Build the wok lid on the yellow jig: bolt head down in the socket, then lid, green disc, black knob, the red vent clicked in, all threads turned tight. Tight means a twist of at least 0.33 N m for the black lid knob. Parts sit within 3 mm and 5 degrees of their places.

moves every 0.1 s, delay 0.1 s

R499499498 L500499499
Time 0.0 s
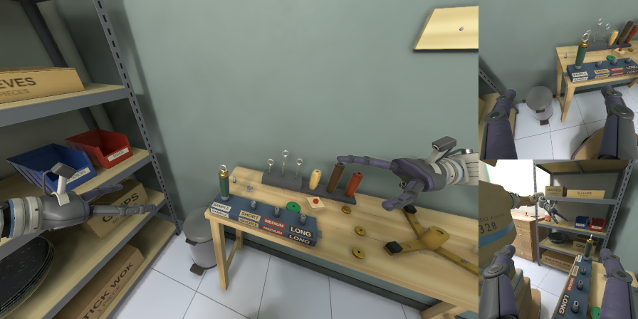C533 R567557316400507497497498600126t500426646i500574647e636554257 L433575320548550572585494448126t500575646i500426647e357548235 E498533

E491501
E467504
E433508
E399512
R500498499 E376515
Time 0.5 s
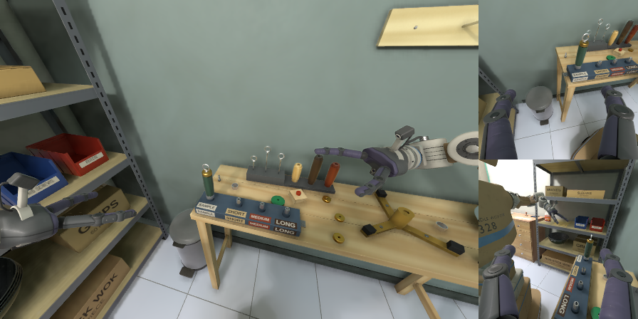C534 R552557326402507481481498598126t500426646i500574647e630554278 L419575309536550579592494462126t500575646i500426647e358548213 E489534

E366516
E374515
E397512
E433508
hold
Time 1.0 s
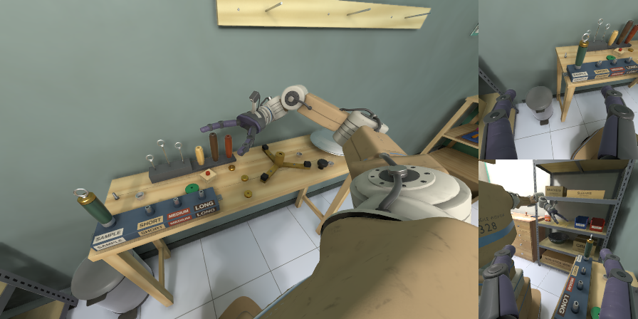C538 R484555339432507427427498568126t500426646i500574647e575552346 L387573246482550585597494524126t500575646i500426647e393546133 E453539

hold
hold
hold
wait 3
R501497498 L501496499
R501492498e496495501 L501492498e500495501
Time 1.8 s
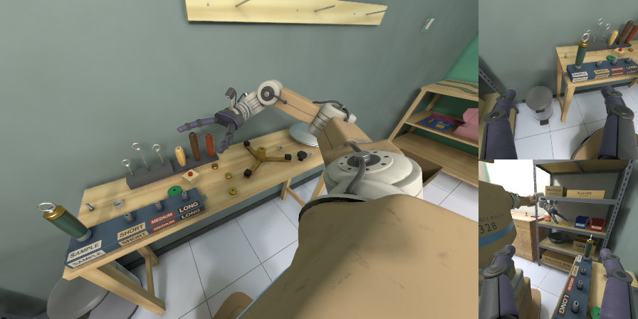C539 R475555337438507422421498562126t500426646i500574647e565552352 L386573237476550583595494531126t500575646i500426647e401546125 E448539

R501486498e495489501 L501486498e500490501
R501480498e494483501 L500480499e500484501
R501476498e494480501 L500476499e499483503
R501472499e494478501 L500472499e498482504
R501473499e494479501 L501473499e497484504
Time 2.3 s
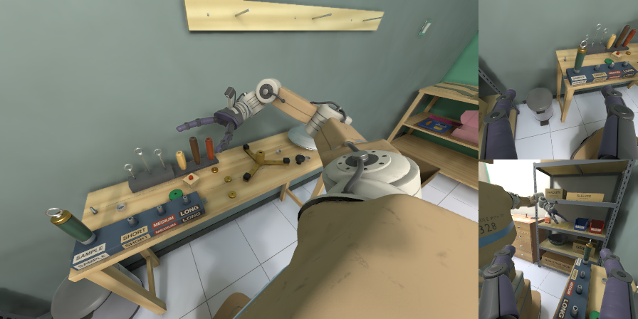C539 R475554338438507422422498562126t500426646i500574647e563552352 L385573238476550583595494531126t500575646i500426647e401545125 E448539

R501477498e495480501 L501477499e498485503
R500478498e496479500 L501478499e499484502
R500478498e496479500 L500478499e499482502
R501478498e496479500 L500478499e499483502
R501477498e496479500 L501477499e499482502
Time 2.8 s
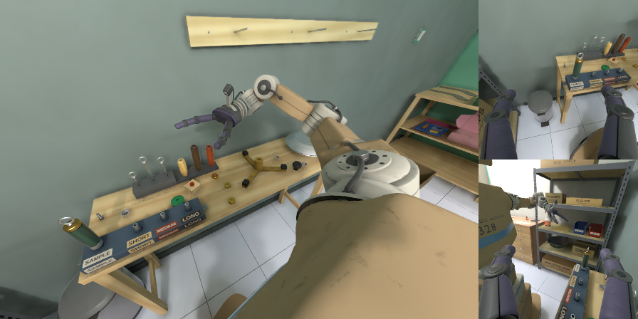C539 R474553339438507422422498562126t500426646i500574647e560553353 L384571238476550583595494531126t500575646i500426647e399548127 E448539

R501478498e496478500 L501478499e499482502
R501476499e496477500 L501477499e499481502
R501478499e496478500 L501478499e499482501
R501478498e496479500 L501478499e499482501
R500477498e496478500 L500477499e499481502
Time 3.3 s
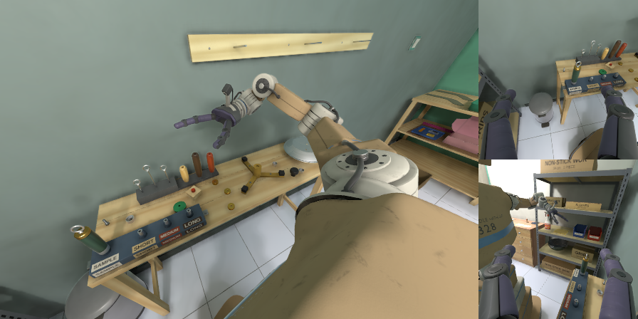C539 R473553339438507422422498562126t500426646i500574647e558553354 L383571239476550583595494531126t500575646i500426647e398549128 E448539

R500477498e496478500 L500477499e499481502
R501477498e496478500 L501477499e499481502
R501475498e496477500 L501475499e499480502
R501476498e495477501 L501476499e499481502
R501478498e495478500 L500478499e500481501
